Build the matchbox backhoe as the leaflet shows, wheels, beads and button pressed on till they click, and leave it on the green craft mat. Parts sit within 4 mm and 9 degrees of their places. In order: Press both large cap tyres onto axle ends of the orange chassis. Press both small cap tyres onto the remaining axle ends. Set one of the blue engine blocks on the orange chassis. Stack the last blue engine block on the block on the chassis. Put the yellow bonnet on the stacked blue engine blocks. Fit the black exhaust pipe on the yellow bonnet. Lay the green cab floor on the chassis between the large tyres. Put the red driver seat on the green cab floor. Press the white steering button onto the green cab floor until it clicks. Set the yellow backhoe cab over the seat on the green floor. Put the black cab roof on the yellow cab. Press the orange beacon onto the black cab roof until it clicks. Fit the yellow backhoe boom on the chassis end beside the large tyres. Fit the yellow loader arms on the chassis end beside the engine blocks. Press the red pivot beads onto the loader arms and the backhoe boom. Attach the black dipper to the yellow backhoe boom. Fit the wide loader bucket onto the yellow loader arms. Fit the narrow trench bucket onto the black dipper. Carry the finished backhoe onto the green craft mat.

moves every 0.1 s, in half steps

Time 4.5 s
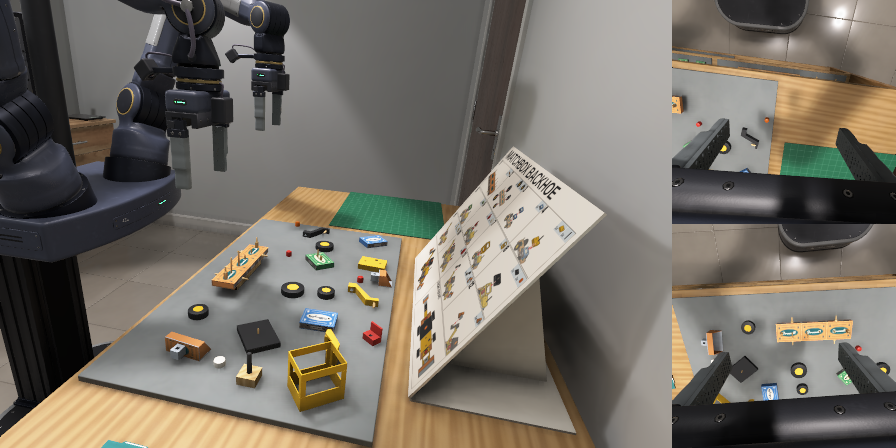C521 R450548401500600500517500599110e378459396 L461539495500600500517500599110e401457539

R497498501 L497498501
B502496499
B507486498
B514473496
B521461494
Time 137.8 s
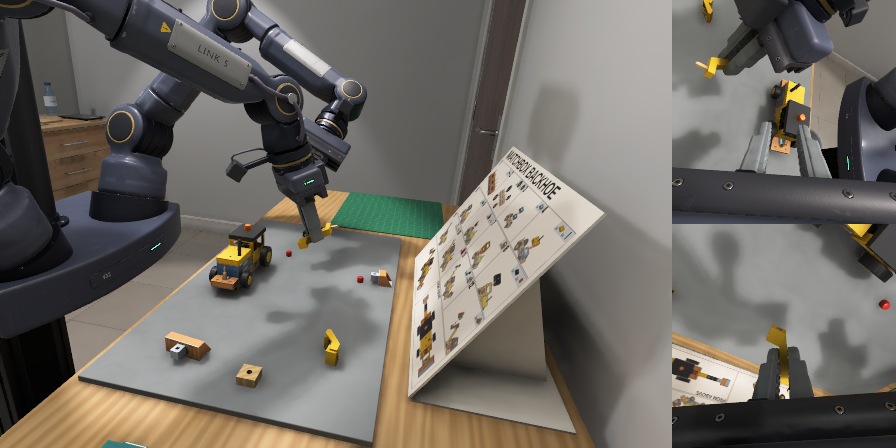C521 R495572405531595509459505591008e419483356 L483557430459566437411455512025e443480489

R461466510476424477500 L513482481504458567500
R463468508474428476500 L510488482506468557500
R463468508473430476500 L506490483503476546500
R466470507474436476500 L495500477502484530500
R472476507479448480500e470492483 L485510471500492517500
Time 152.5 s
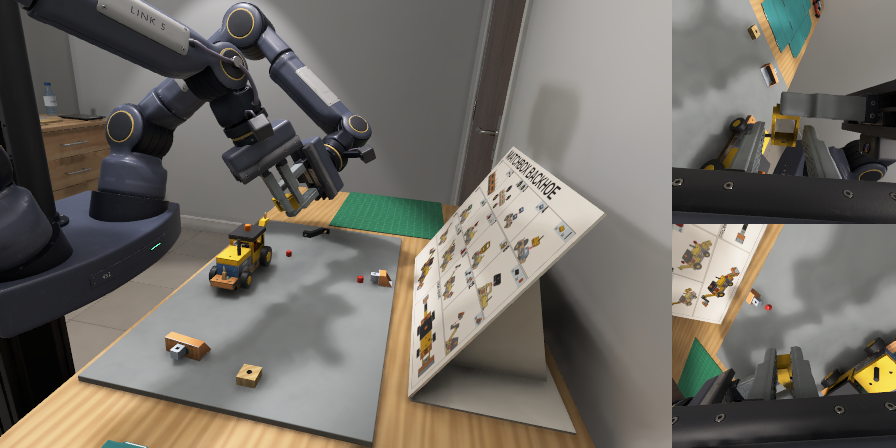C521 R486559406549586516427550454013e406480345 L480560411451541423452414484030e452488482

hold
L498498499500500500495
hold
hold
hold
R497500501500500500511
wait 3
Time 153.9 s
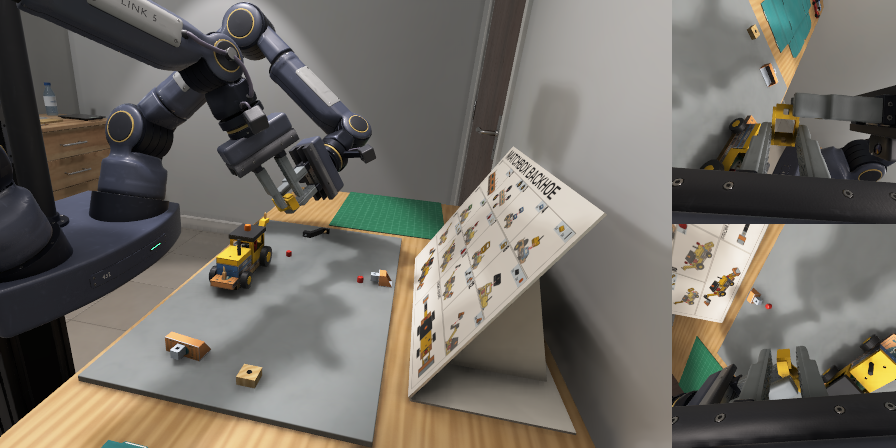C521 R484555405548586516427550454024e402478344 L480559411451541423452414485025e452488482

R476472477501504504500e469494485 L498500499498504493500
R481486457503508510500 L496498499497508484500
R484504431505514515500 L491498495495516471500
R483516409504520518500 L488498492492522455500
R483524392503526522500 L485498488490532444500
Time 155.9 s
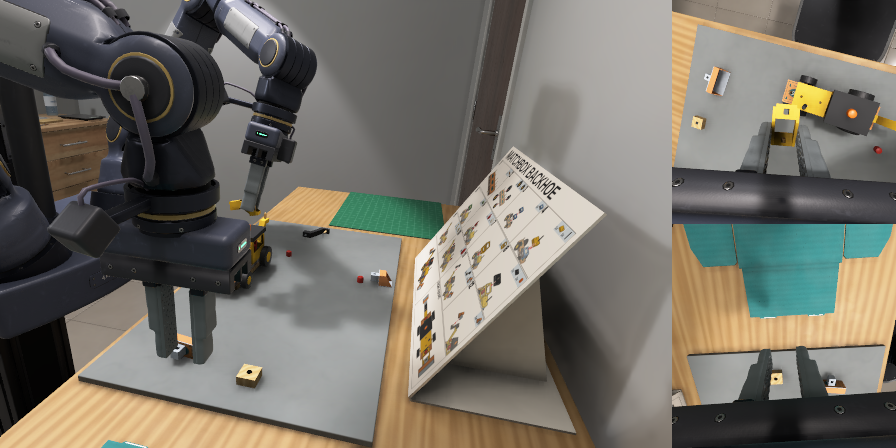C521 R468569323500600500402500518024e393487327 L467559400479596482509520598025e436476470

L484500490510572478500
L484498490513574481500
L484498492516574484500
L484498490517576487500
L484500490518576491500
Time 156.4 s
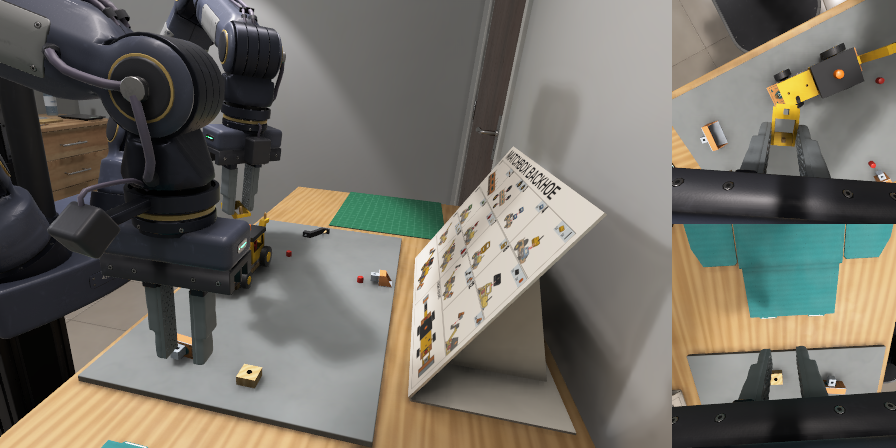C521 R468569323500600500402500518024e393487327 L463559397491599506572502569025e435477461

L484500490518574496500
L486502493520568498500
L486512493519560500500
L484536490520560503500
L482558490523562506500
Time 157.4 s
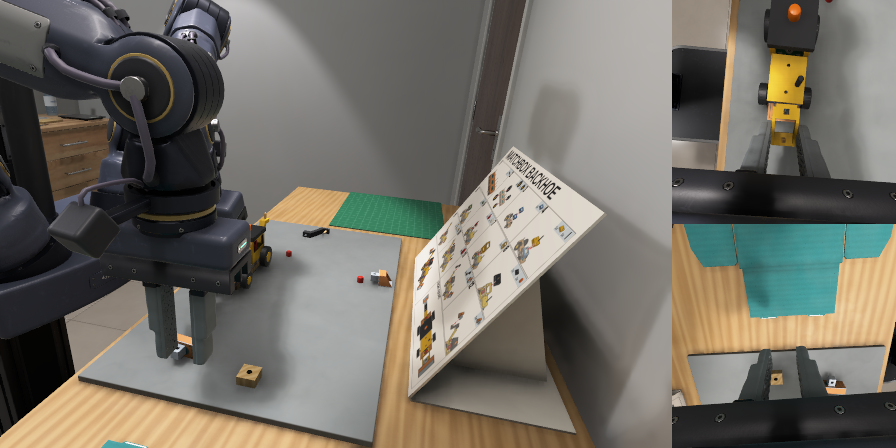C521 R468569323500600500402500518024e393487327 L457580392508592537598500479025e438491439

L499516502
L499508504
hold
hold
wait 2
L497500501
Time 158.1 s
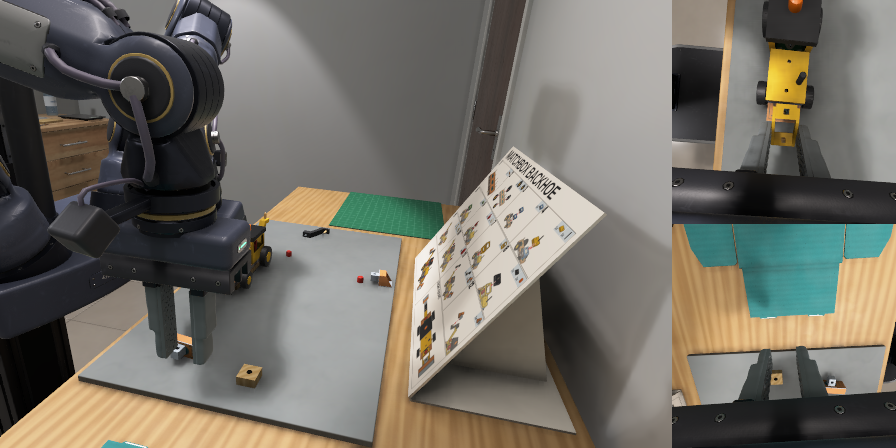C521 R468569323500600500402500518024e393487327 L457583392508593537598500479025e439492439

L497502501
L497504501
L497506503
L497508503501502498500
L497512501
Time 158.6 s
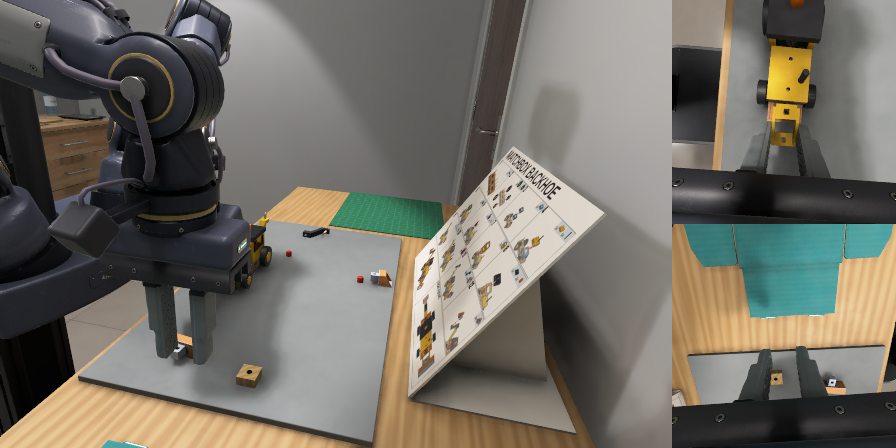C521 R468569323500600500402500518024e393487327 L457585392509592537598500478025e439492438

L499514502500500500500
L499514502
L499514502
L499516502
L499512502
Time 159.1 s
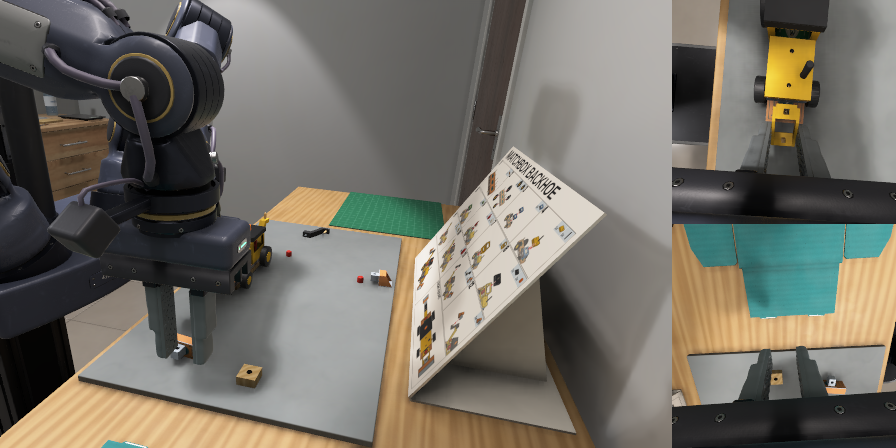C521 R468569323500600500402500518024e393487327 L457589392508592538598500478025e440494436

L497508501
hold
hold
L499498502
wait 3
L499498502500500500511
hold
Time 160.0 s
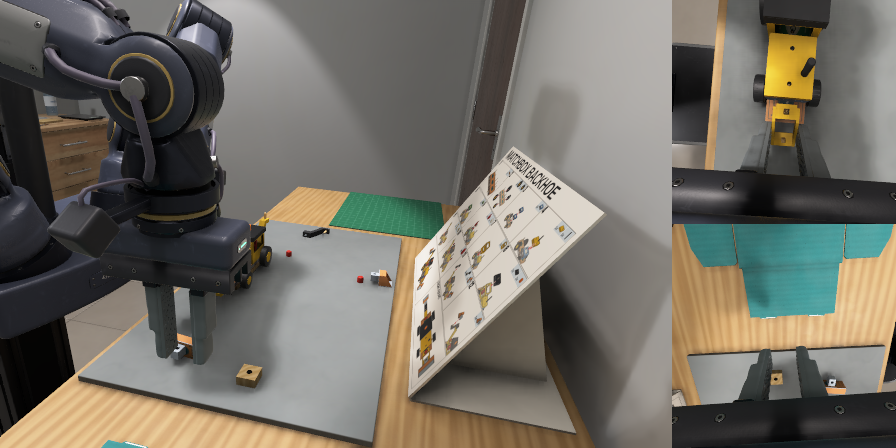C521 R468569323500600500402500518024e393487327 L457590392508592537598500478025e440495436

hold
hold
R502498507500502500507 L497492503
R507500517501508498500 L497480503
R517506538501514498500 L500462506
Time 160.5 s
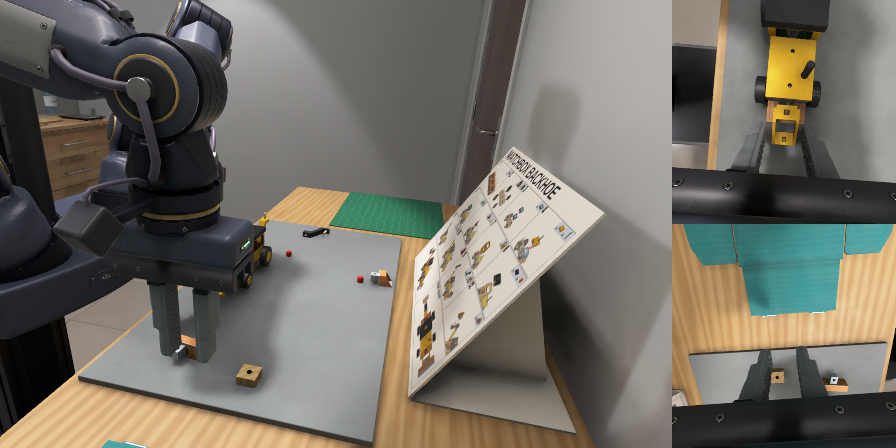C521 R469569325500600500402500520027e394487327 L457588392508592537598500478036e439494437

R528510559499522497500 L502446513497502501500
R540514580499532497500 L507432530494506504500
R549518597501540498500e557514520 L512420551493512508500e505454578
R552520605501542496500e564516524 L514432569490518511500
R554520606501542496500e565516533 L517462578487524512500
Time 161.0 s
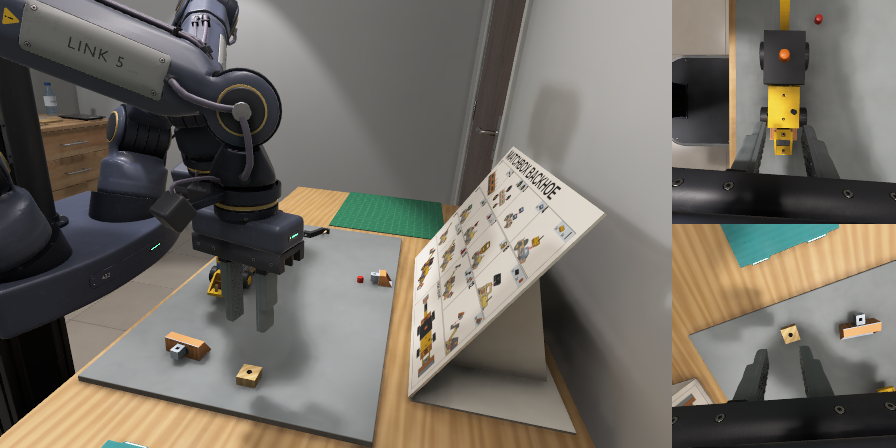C521 R480574346502600500413502549031e406489332 L459571402506595531595504470036e439483453

R554520608501544496500 L520484594484530516500
R554520608503544497500 L525496610479538518500
R555520608503544497500 L530498627474544519500
R554520606502544494500 L529498629473546518500
R552520605502544494500 L527498622471544515500
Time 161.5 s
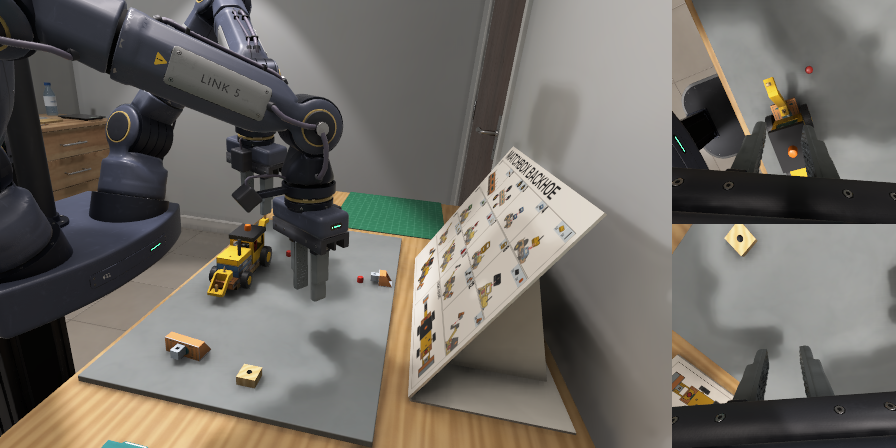C521 R496580375505600500440503580031e425494347 L467569432498600510577508436036e437476489

R552520605503544497500 L526498609475538512500
R555520604503544497500e560538572 L519500585480530508500
R555520604504544495500 L514500558486522504500
R549520596504540495500 L506500532493512502500
R541516582505534498500
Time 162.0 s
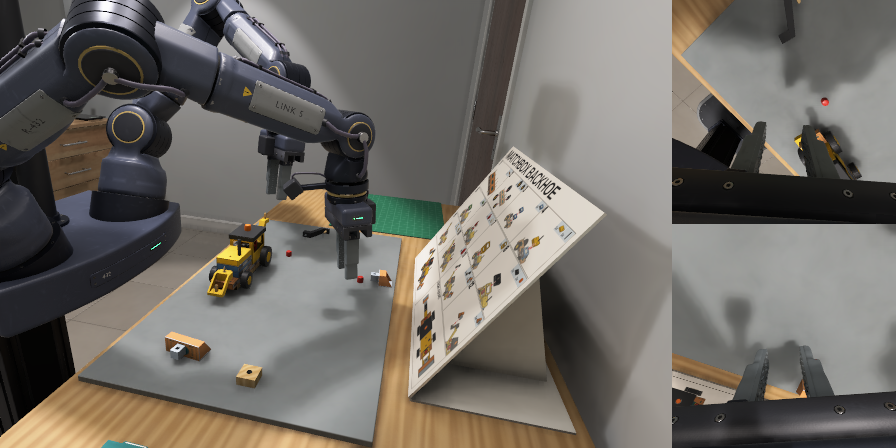C521 R511586403508600500476502597031e440503368 L472569452492599494558500419036e429475507

R534512567503526497500 L497498501
R520506541501518496500
R510502520
R504500508503504499500
hold
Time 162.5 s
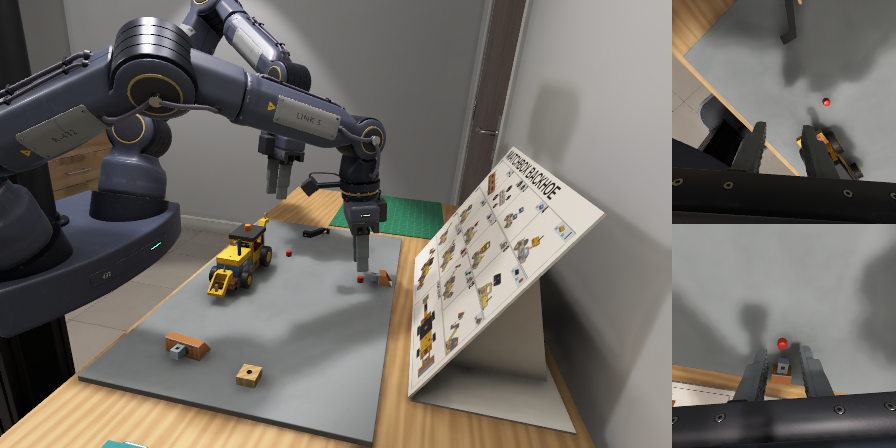C521 R516588414510600500491500600031e444508378 L472569453492599494558500419036e428474507

hold
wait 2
R497498497 L499498497
R498498495
hold
hold
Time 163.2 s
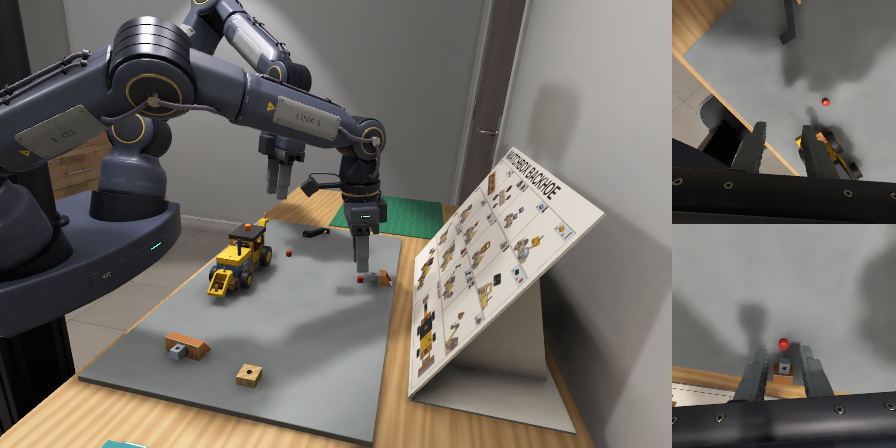C521 R516588414510599501491500600031e444508377 L472569452492599494558500419036e429475507

hold
R498502499
R498506499
R496514499
R496520499
R496524499
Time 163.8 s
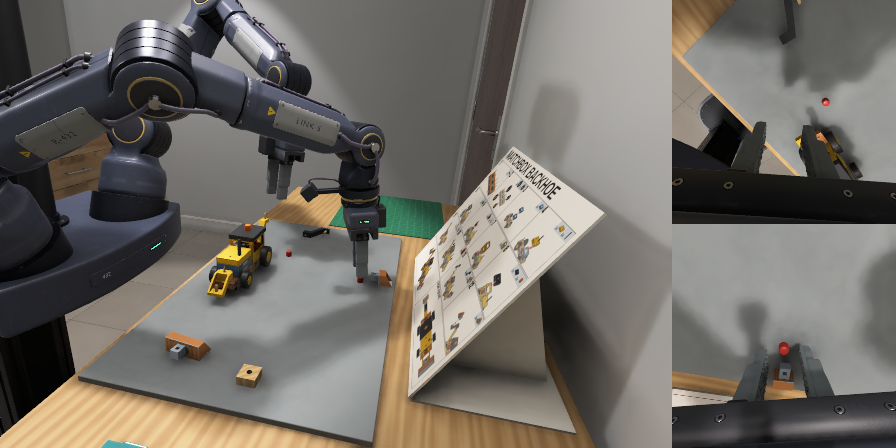C521 R516591414510599501491500600031e444509377 L472569452492599494558500419036e429475507

R496522499
R498516499
R498508499
R498502499
hold
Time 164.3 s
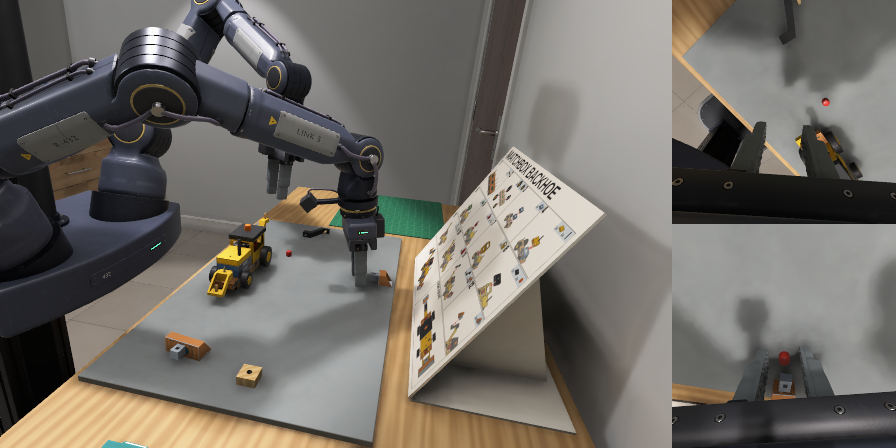C521 R516595413510599501491500600031e445511377 L472569452492599494558500419036e429475507

R498500499500500500469
hold
R498498499
hold
hold
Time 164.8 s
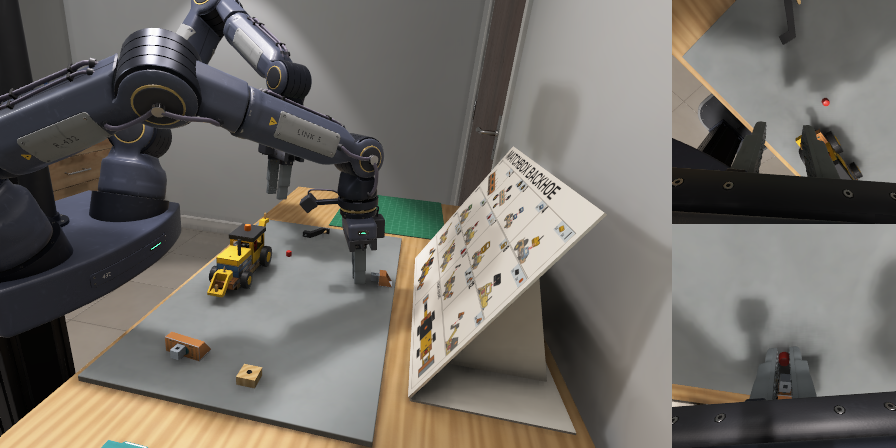C521 R516595413510600501491500600011e445511377 L472569452492599494558500419036e429475507

hold
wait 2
R498486499
R496474499
R492460497500498500500
R489448496500494500500
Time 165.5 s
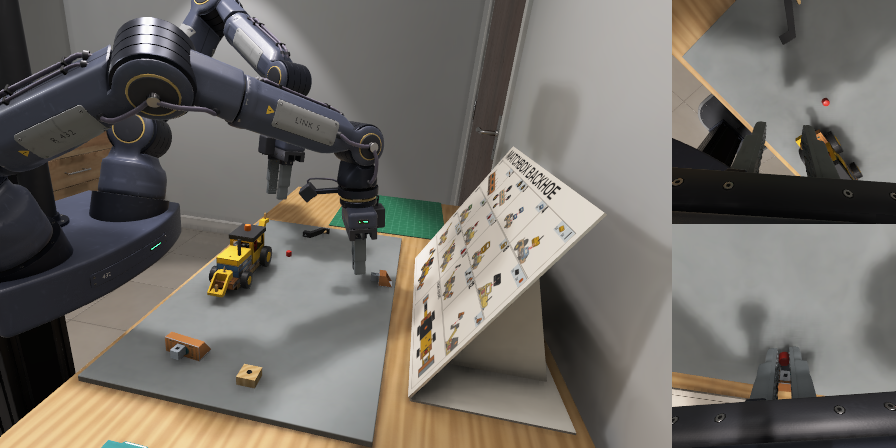C521 R515589413510600501490500600011e444509377 L472569452492599494558500419036e429475507

R477430494500490500500
R460416488500482500500e468450470 L499500497500502500496
R445420483499472502500e459448458 L501506492
R431436478499462504500e455448453 L507518481
R414462474499446502500e448450442 L518538468
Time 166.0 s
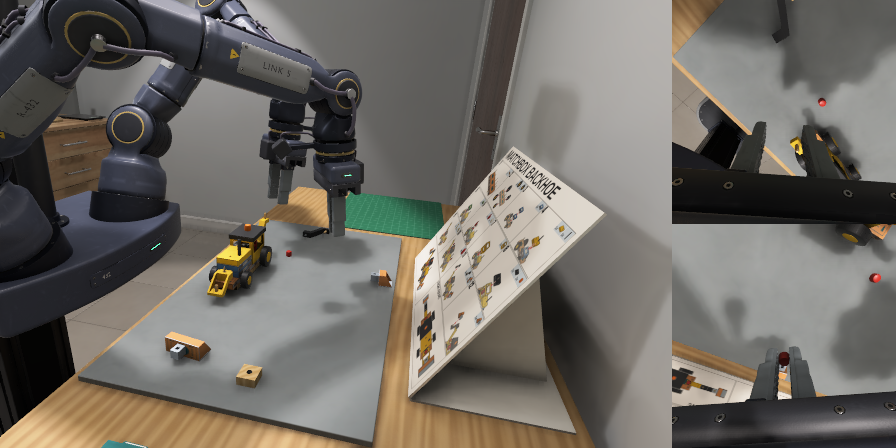C521 R502570409509600503465500594011e434495368 L473572450491599494558500418036e431476506

R400486470499434502500e443458432 L528556457
R387496465499424502500 L530564449
R385498466499422502500 L528558450
R390500468502428501500 L521544463
R402502472502436501500 L512528477
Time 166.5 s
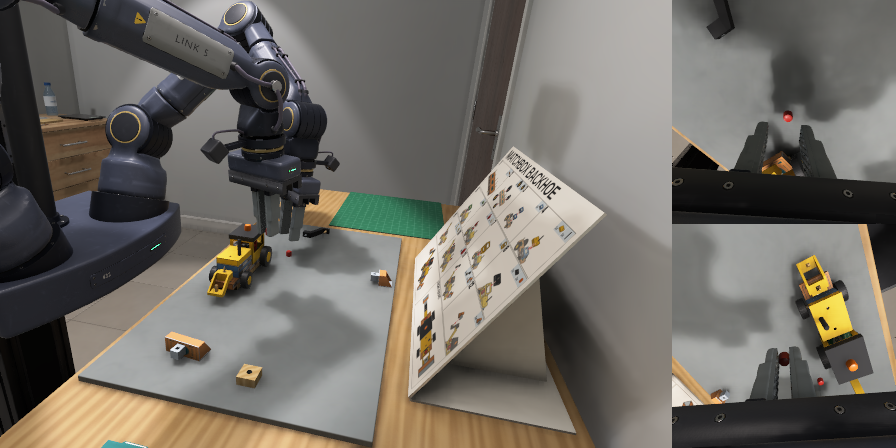C521 R473570401505600508414501550011e415484350 L481587438491599494558500418032e448486496

R419514478502448501500 L503510491
R428530481502458501500 L501502498
R444542485502472501500
R460546488500482500500
R479534495500490500500
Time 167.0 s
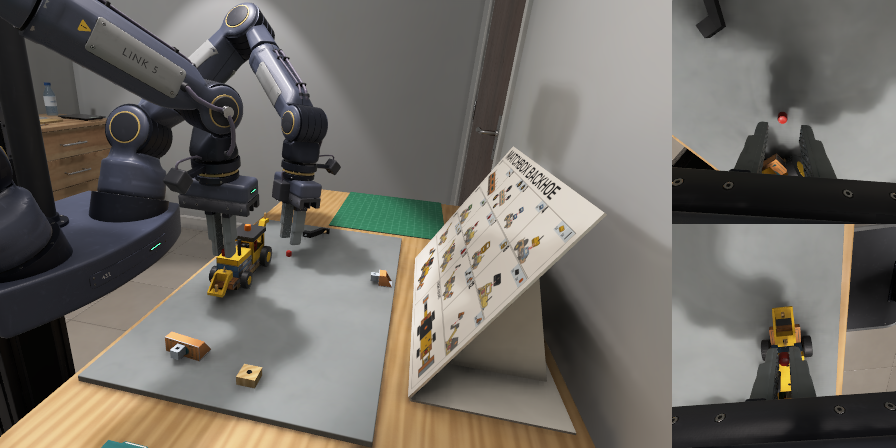C521 R458579396502599510403500522011e407482343 L481588437492599494558500418032e449487495

R492520499e512512491
R498508499
R498502499
hold
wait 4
R499500502
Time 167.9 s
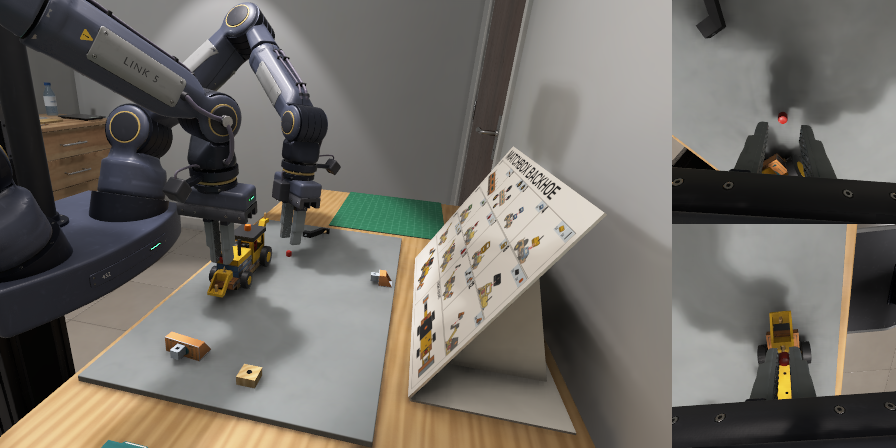C521 R457581396502599510402500522011e409484342 L481588437492599494558500418032e449487495

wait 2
R497498501
hold
L497502501
L497504501
L497510501
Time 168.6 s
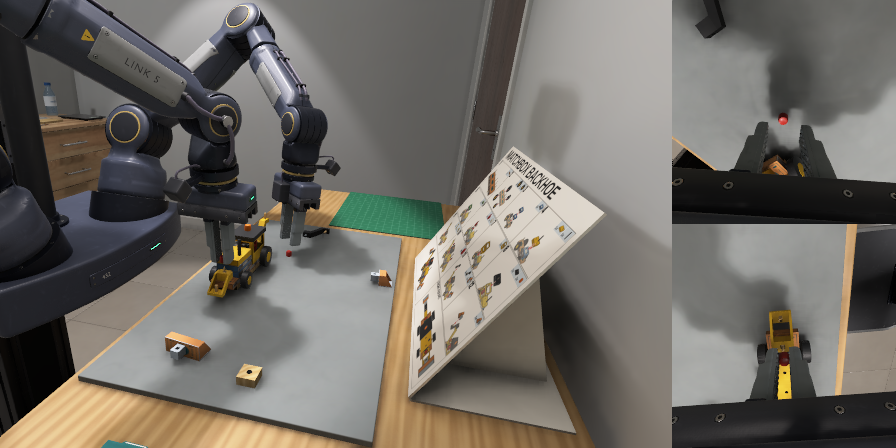C521 R457581396502599510402500522010e409484342 L481589437492599494558500418032e449487495

L497518501
L497524501
L497526501
L498522499
L498512499
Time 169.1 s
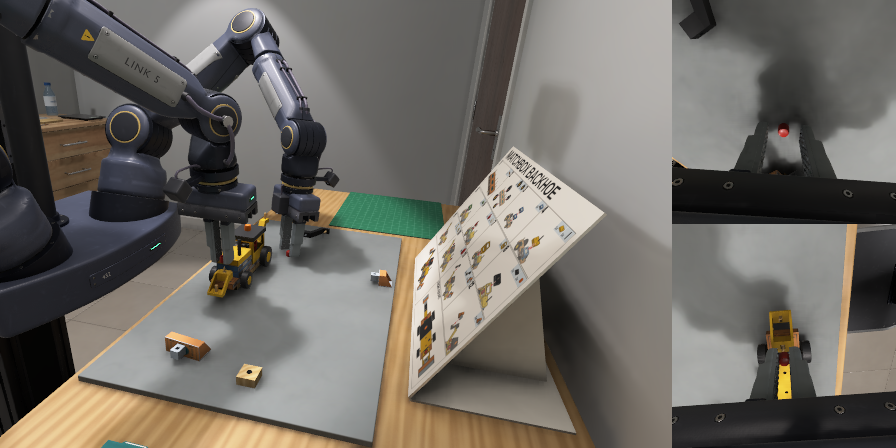C521 R457581396502599510402500522010e409484342 L481595437491599494558500418032e452489494

L497506501
hold
hold
L498498499500498500468
hold
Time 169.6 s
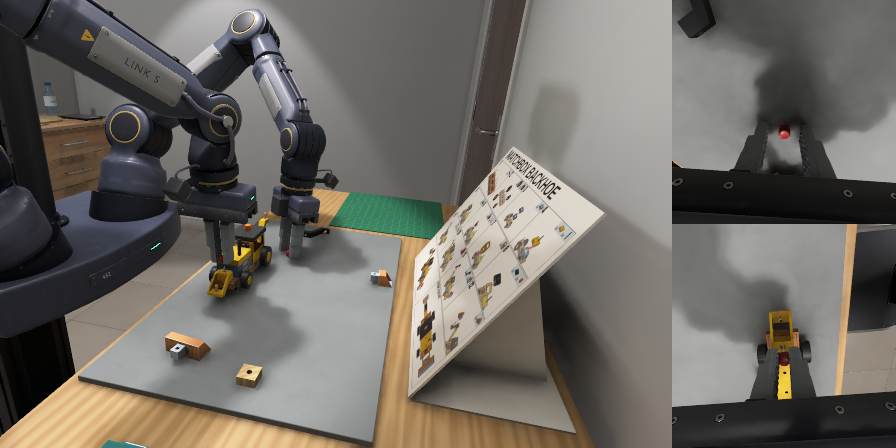C521 R457581396502599510402500522010e409484342 L481595438491599494558500419032e452490494

hold
hold
hold
hold
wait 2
L498490499
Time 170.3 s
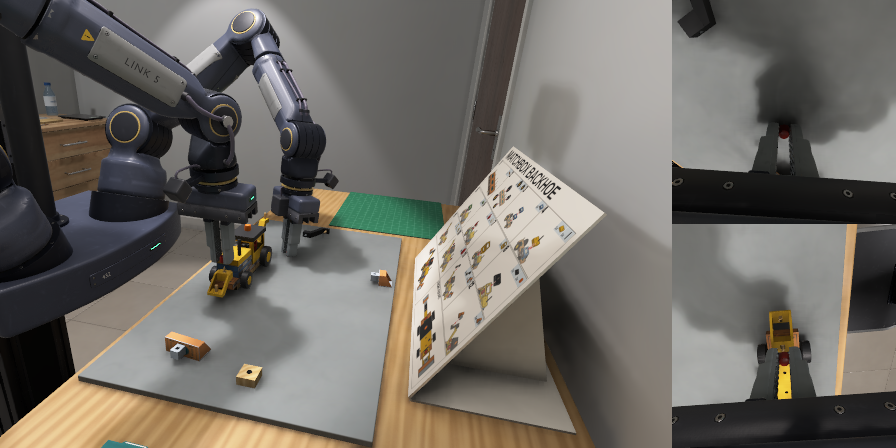C521 R457581396502599510402500522010e409484342 L481595438491599494558500419011e452490494

L498480499
L498466499501498498500
L496454501500492500500
L492432497500478500500
L489416496500466500500
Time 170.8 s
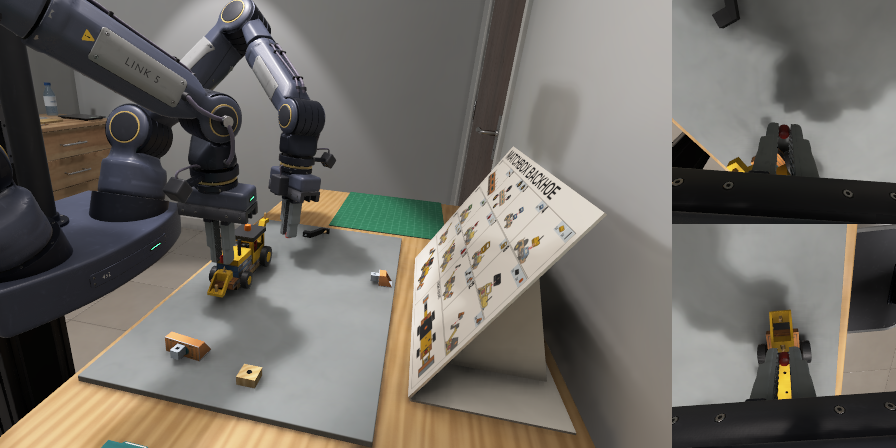C521 R458581396502599510402500522010e409484342 L480582437493600493567500426011e447484495

L480420491500454500500
L472442488500444500500
L462470482500440500500
L454490480500442500500
L450500478500454500500
